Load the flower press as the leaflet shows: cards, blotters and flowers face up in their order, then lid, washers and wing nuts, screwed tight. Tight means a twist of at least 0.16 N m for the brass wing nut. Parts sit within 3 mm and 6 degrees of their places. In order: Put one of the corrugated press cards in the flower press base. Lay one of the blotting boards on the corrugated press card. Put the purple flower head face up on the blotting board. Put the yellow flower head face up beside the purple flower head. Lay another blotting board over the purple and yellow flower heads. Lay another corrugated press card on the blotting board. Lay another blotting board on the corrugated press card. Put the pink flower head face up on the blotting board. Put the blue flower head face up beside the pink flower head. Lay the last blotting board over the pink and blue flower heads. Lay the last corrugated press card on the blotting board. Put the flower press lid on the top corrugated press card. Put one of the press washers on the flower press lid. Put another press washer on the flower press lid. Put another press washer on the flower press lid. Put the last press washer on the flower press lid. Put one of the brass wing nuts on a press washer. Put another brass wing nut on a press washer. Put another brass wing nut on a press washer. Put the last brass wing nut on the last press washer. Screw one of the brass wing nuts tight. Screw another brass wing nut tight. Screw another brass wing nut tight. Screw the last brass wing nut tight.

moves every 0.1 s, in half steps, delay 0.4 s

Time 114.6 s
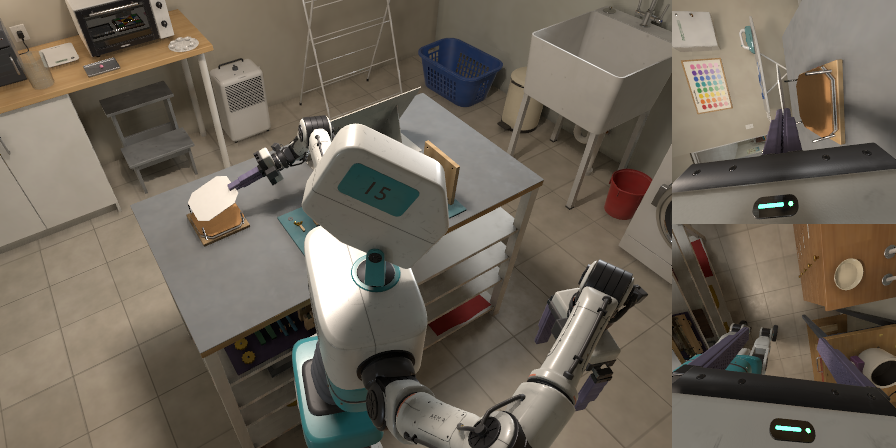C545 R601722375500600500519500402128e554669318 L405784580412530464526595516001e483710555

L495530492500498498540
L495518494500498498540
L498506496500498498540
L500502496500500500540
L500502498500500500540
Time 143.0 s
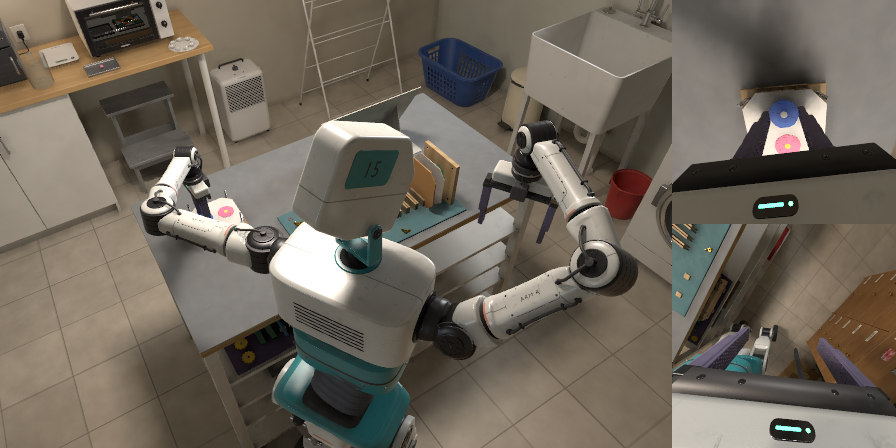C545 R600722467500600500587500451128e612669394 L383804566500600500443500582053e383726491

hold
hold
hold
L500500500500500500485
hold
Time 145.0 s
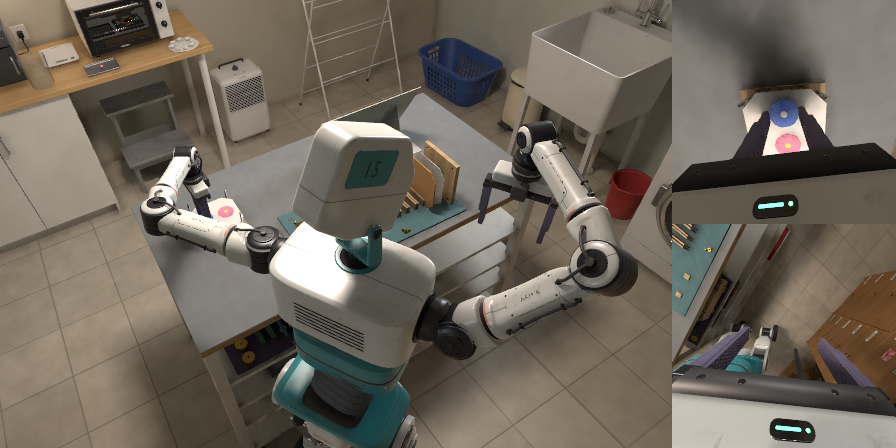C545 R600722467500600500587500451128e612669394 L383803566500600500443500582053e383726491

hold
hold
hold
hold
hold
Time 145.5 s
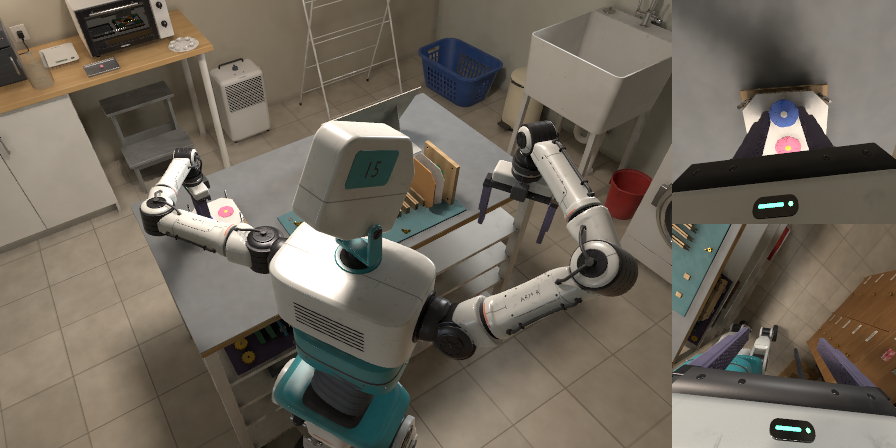C545 R600722467500600500587500451128e612669394 L382805565500600500442500582053e383726491

hold
L500500502500500500485
hold
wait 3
L500496500
L500492500
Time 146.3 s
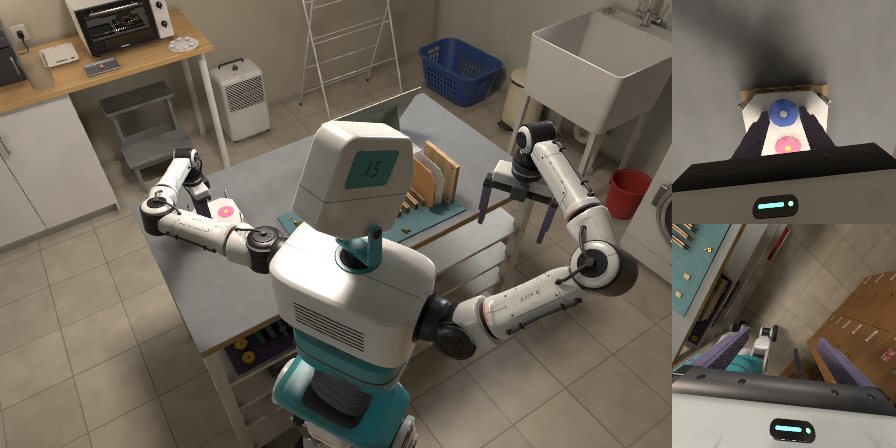C545 R600722467500600500587500451128e612669394 L382805565500600500442500582051e383726491

L500492500
L500496500
hold
hold
L500500500500500500517
hold
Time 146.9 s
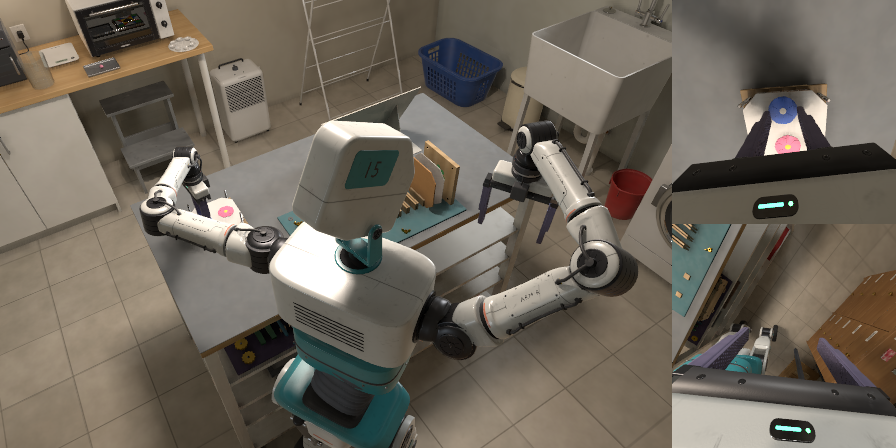C545 R600722467500600500587500451128e612669394 L383804565500600500442500582049e383726491

hold
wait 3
L500500500500502500500
L498502498500508500500
L498502496500516500500
L498502496500522500500
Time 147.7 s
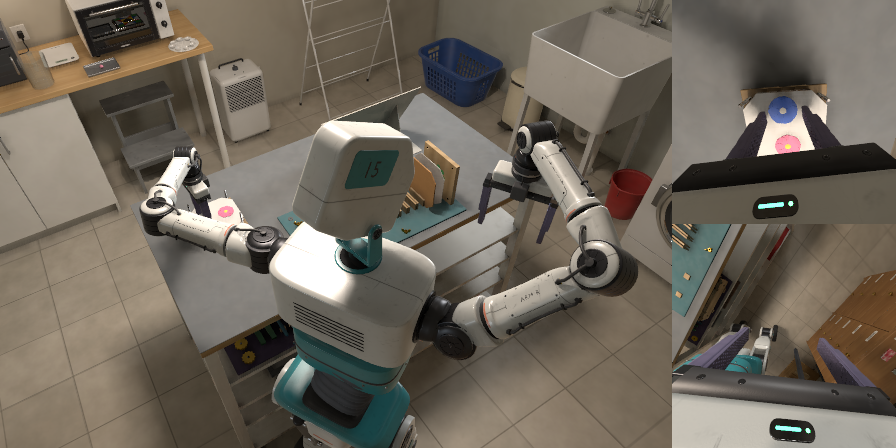C545 R600722467500600500587500451128e612669394 L383803565500600500442500582066e383726491

L498502496500522500500
L498504496500514500500
L498504498500508500500
L500506500
L500506500500500500483
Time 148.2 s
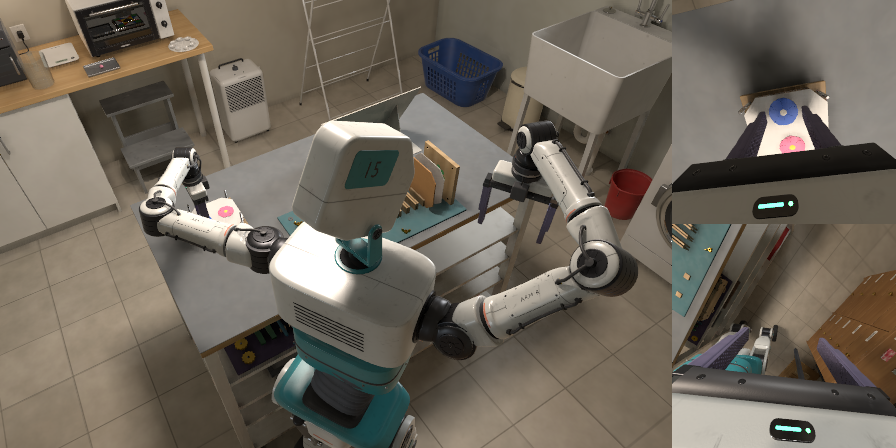C545 R600722467500600500587500451128e612669394 L382804565500600500453500588066e383726490

L500504500500500500500
hold
hold
hold
hold
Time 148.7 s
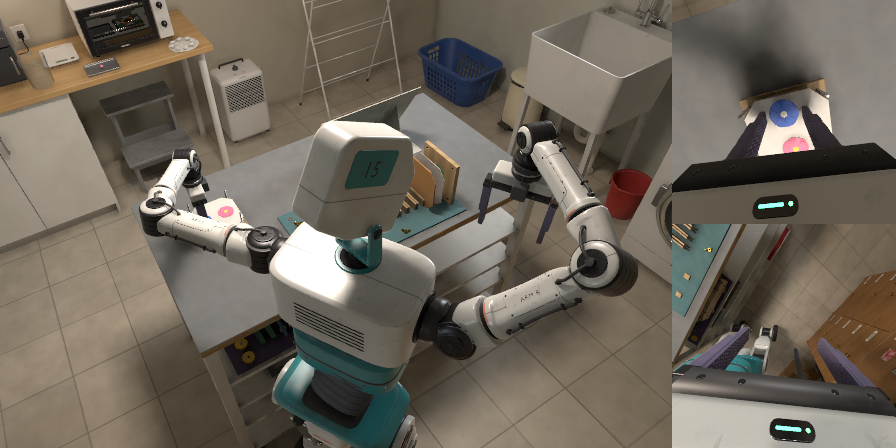C545 R600722467500600500587500451128e612669394 L382805564500600500458500591066e383725490

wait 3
L500498500
L500494500
L500492500
L500492500
hold
L500498500
hold
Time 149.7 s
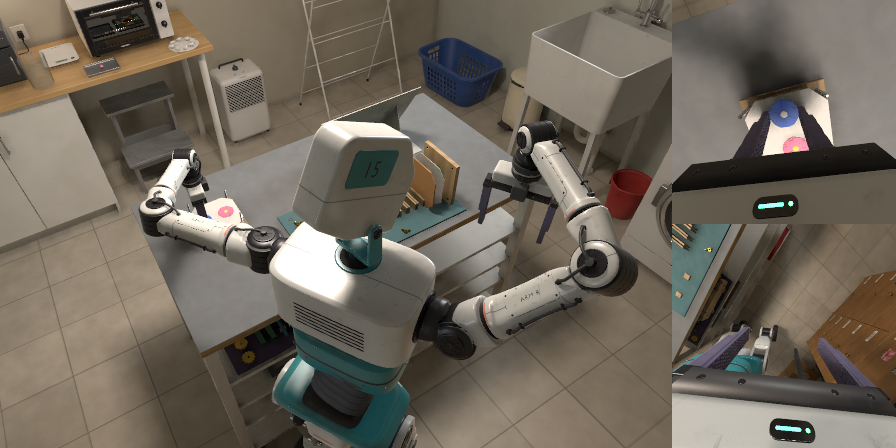C545 R600722467500600500587500451128e612669394 L382804564500600500458500591053e383725490

hold
L502500502500490500500
L503502506500482500500
L503502506500478500500
L503502506500478500500
L502502504500484500500
L502504502
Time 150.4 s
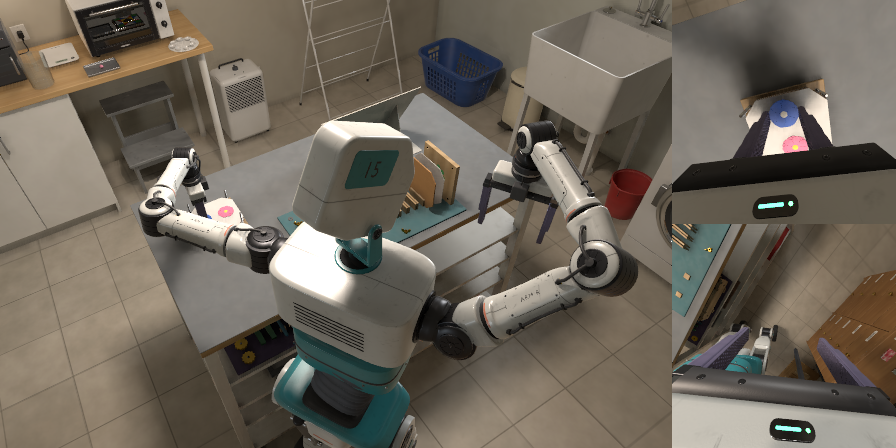C545 R600722467500600500587500451128e612669394 L382804564500600500456500590053e383725490

L500506500500498500500
L500506500
L500504500
L500502500500500500511
hold
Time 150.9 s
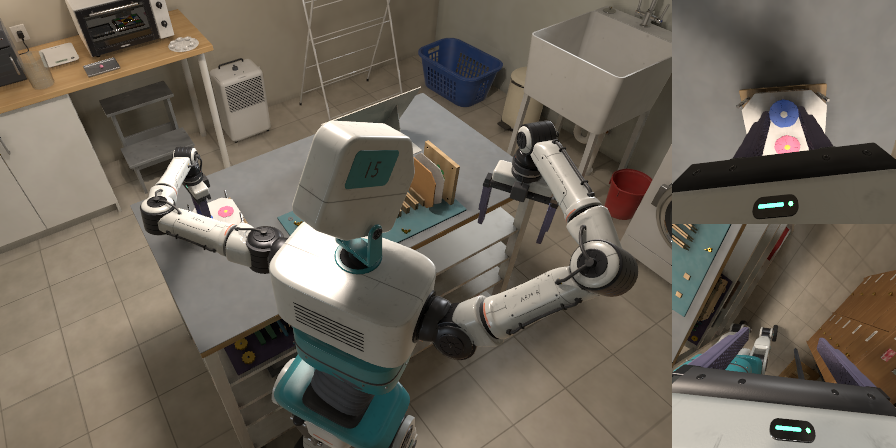C545 R600722467500600500587500451128e612669394 L382804566500600500442500582053e383725491

hold
hold
hold
hold
hold
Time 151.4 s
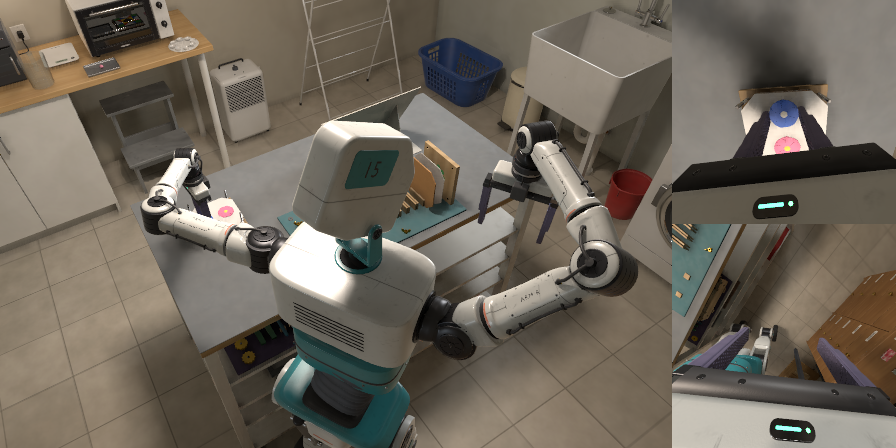C545 R600722467500600500587500451128e612669394 L382805566500600500442500581053e384725492

hold
L500484500
L500464500
L504444498
L512434495500502500486
L541442482500504500500
L574460469500506500500e490502479
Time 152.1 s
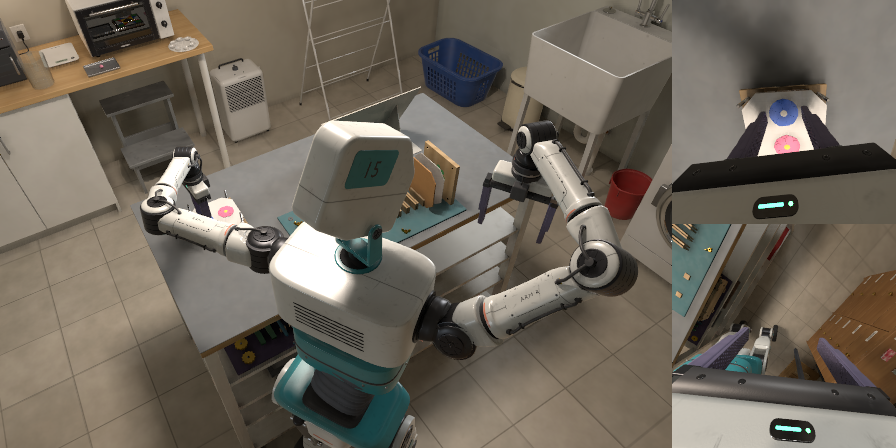C545 R600722467500600500587500451128e612669394 L382803566500600500442500581064e383725491

L591472460498508500500e490506477
L597476457498508498500e495504486
L595480459498506498500e497500492
L583486463498506498500
L554502475
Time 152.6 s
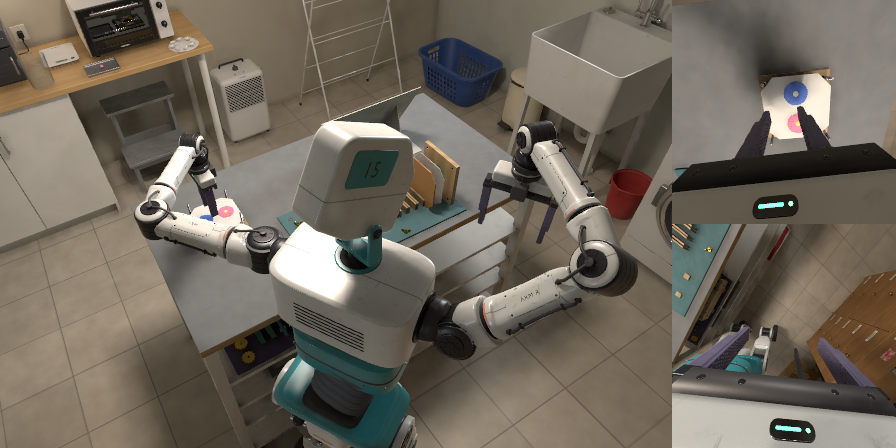C545 R600722467500600500587500451128e612669394 L394789561500600501445499584050e382725487

L525516490498502498500
L510516497498502498500
hold
hold
hold
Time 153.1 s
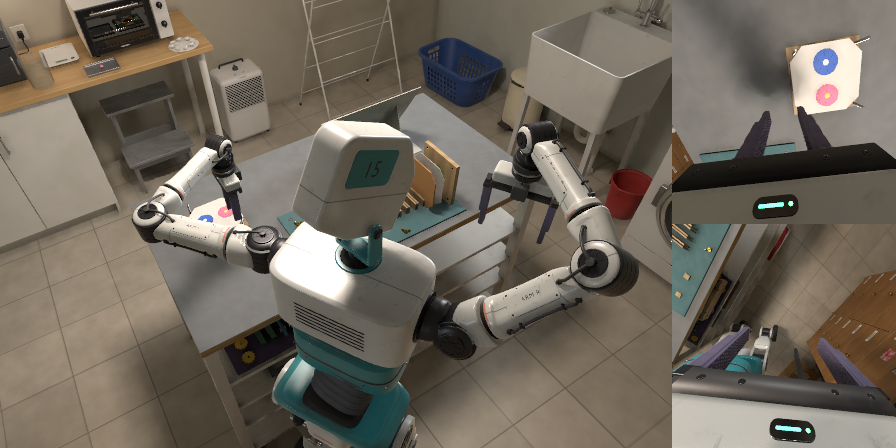C545 R601722467500600500587500451128e612669394 L413786552500600500449500586050e381725485

B500500498
B500500490
B500500480
B500500469
R502500498 L502500500 B500500459
B500500450
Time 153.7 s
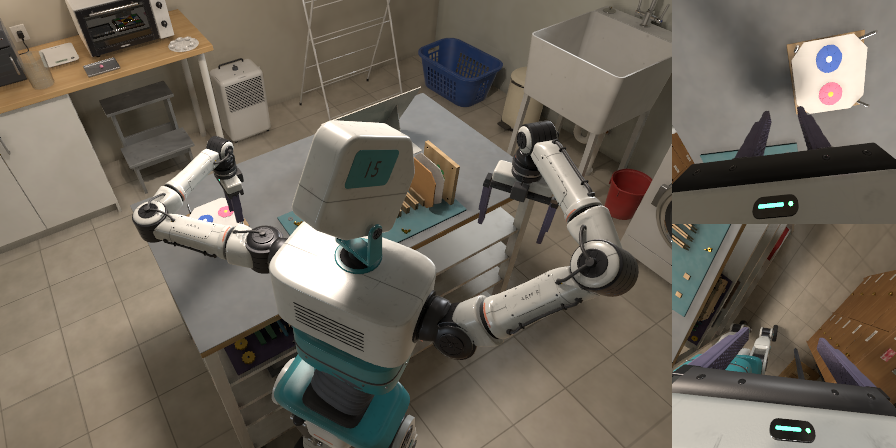C545 R600722467500600500587500451128e612669394 L414787552500600500450500587050e381725485

L502500500 B500500442
B500500436
B500500430
L500500502 B500500426
R500500498 B500500422
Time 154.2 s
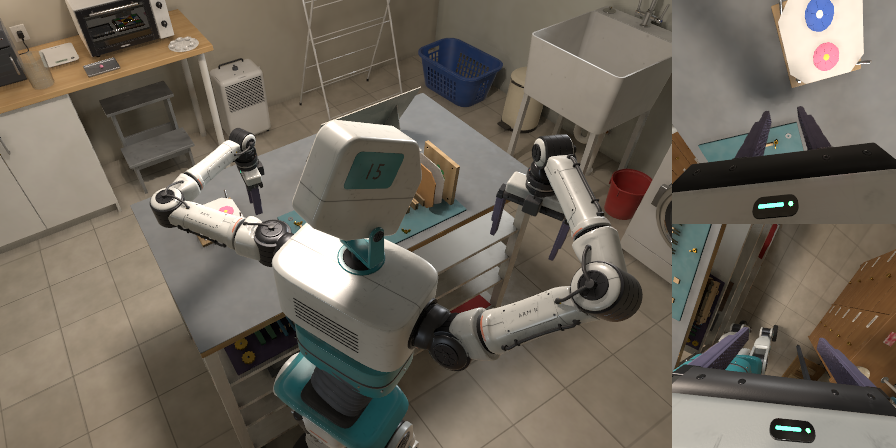C545 R606722453500600500580500440128e608669380 L432787563500600500462501592050e391725500

L502500500 B500500421
B500500421
B500500423
B500500426
B500500431
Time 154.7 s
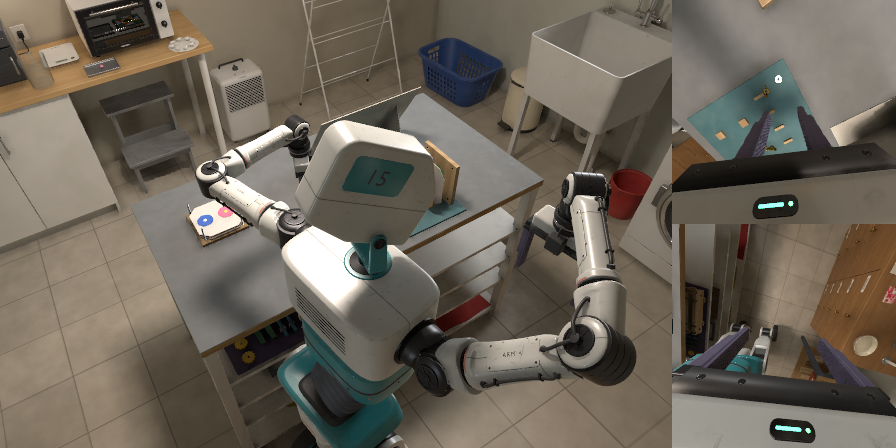C545 R611722424500600500561500421128e593669352 L473787576500600499488501599050e416725527

L498500500 B500500436
B500500443
R500500502 B500500451
B500500461
L498500500 B500500471
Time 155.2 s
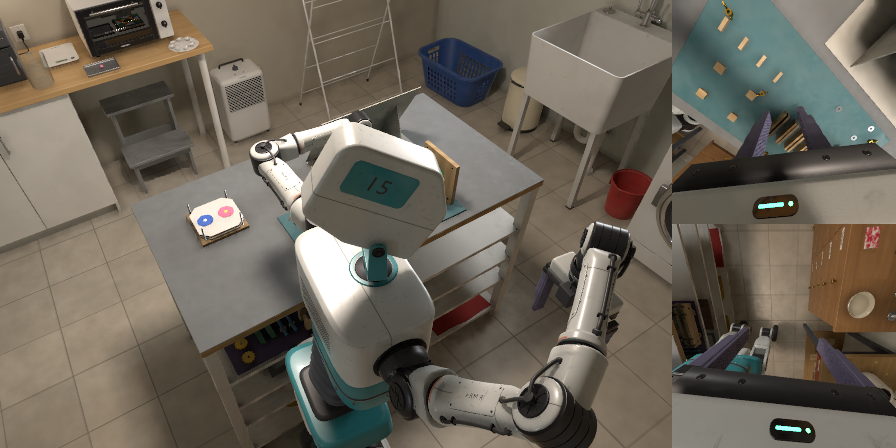C545 R608722393500600500536500407128e570669329 L519787577500600499516501599050e450725547

B500500481
L498500502 B500500491
R500500502 L498500502
hold
hold
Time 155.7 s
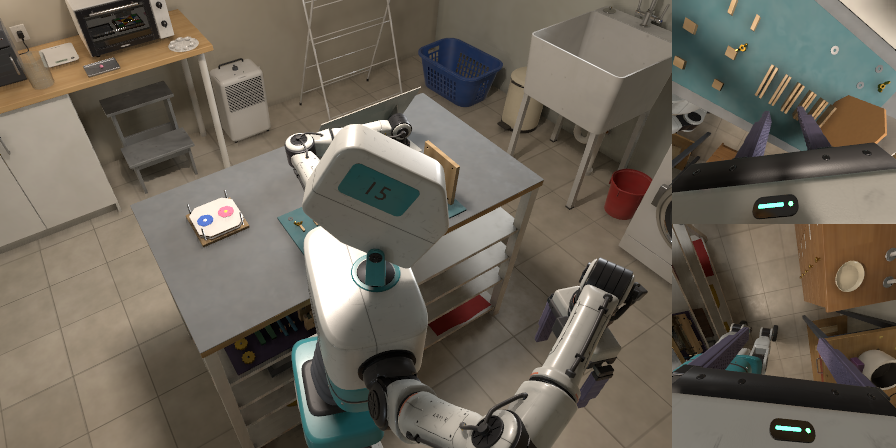C545 R602722375500600500519500402128e554669318 L545787572500600499533501594050e473725553

hold
hold
hold
L496500502
L492502505
L487502507498498502500
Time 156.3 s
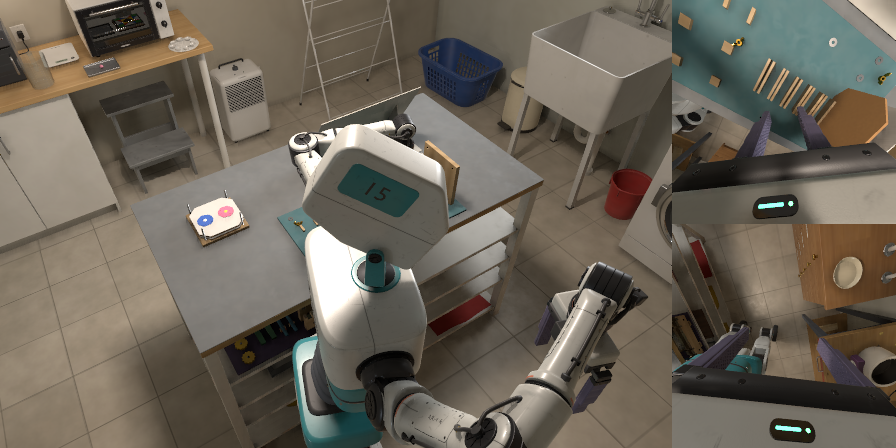C545 R601722374500600500518500402128e552669318 L547787571500600499535500594050e474725554

L483502510496498502500e494490497
L479502512496498502500e492484495
L473500514e487480493
L469498517498498502500e487482493
L468496521496498504500e487480493
L464494523e489474493
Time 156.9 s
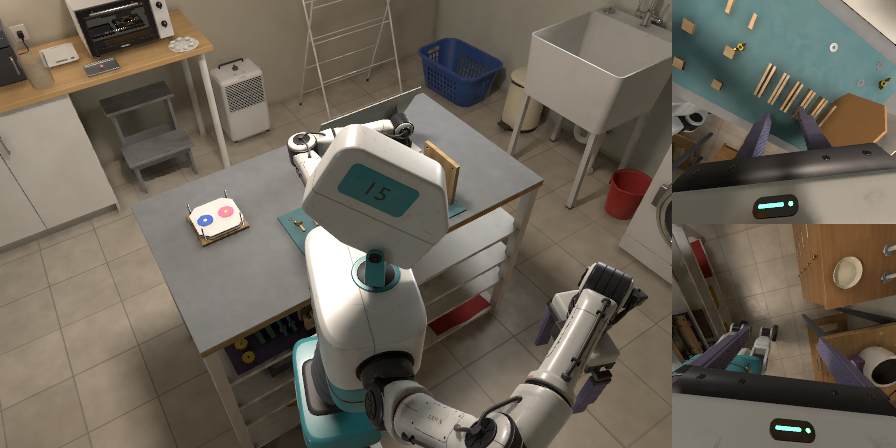C545 R601722374500600500518500402128e552669318 L545788573499600498534502594050e473724553

L464490525498498504500e485468489
L462484527500498504500e491464491
L465478531502500504500e491462489
L465472533502502504500e495456488
L467468535504502504500e501450488
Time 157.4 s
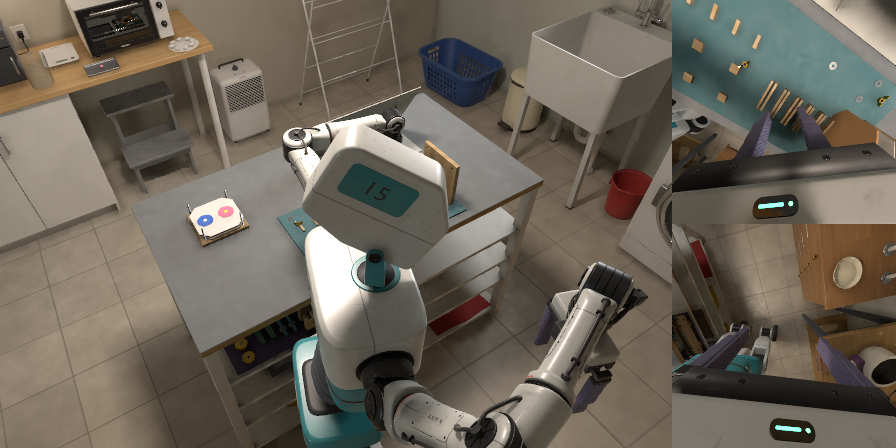C545 R601722374500600500518500402128e552669318 L536787578496600495532506594050e470718551

L473462537506502503500e507444487
L479458538506504503500e513446489
L487452537508508505500e519446488
L497448536508510505500e527444488
L507446534508512505500e533444487
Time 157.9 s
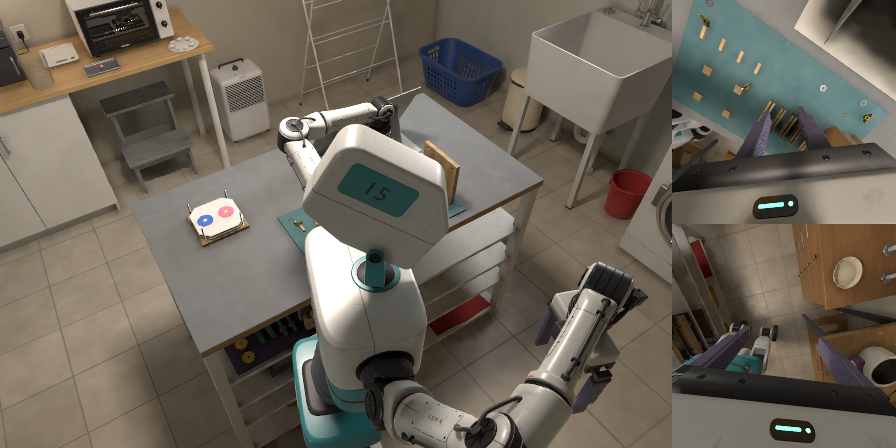C545 R601722374500600500518500402128e552669318 L526781586493600497532505595050e468707548

L517446531510514505500e539446487
L529448528510516505500e543448486
L538450523510518505500e551452487
L548454518508520505500e555456487
L557460513508522503500e559464489
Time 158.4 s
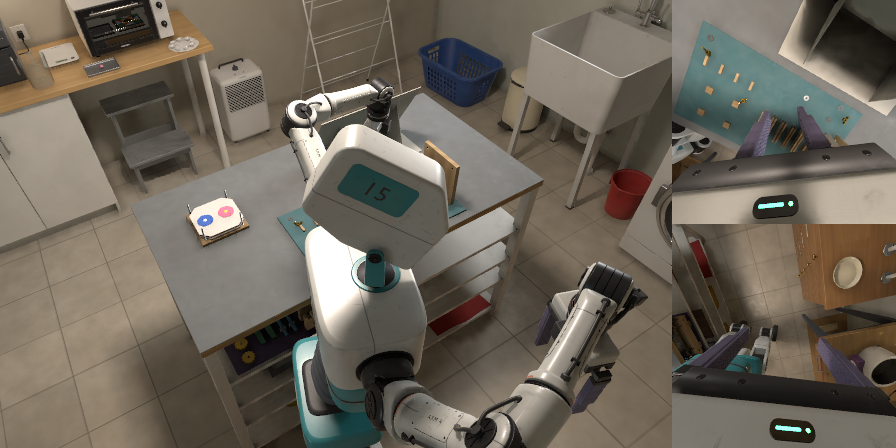C545 R601722374500600500518500402128e552669318 L524767596489599505539500592050e474692545

L565468508508524503500e561468489
L570476502507524505500e563474490
L574482497505524506500e563480490
L574490493502524504500e561488491
L573498488502524504500e557492491
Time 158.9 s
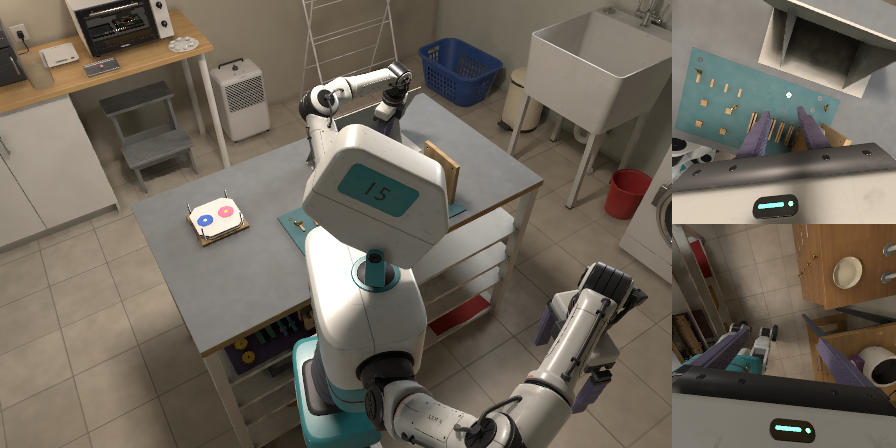C545 R601722374500600500518500402128e552669318 L535754602485598516555495583050e489679542

L571502484500522504500e555496491
L567508482500522502500e549498492
L561512483498520502500e545502492
L555512481498518502500e542504494
L547514482498514502500e536506495
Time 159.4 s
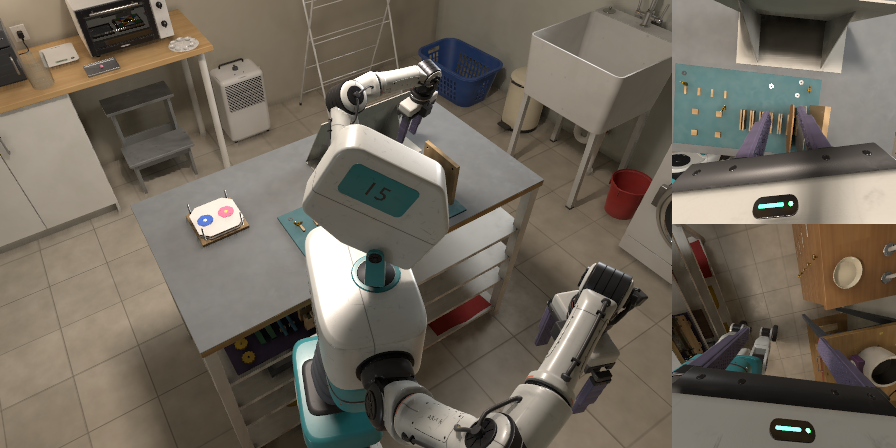C545 R601722374500600500518500402128e552669318 L555750601485596523573495568050e507675540

L539514483498512500500e528504496
L531512487498510500500
L521510490498508500500
L512506495
L506502497
